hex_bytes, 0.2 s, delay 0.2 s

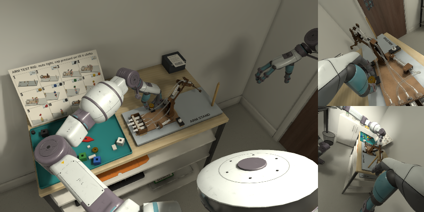R 605 792 903, -1 100 0, -100 -1 -1, 119, tips 21 -14 152, 30 130 154, 6 130 155. L -6 953 861, -1 100 -1, -86 -1 -51, 23, tips 22 -35 153, 34 -78 153, 9 -78 153. Base. Camera 1015, 3 75 67, 100 -4 0

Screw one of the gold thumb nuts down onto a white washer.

80080080080080080000080080080080080080080080080080180A80280C80149BD4680E7F57FB80080F801800800800800800800
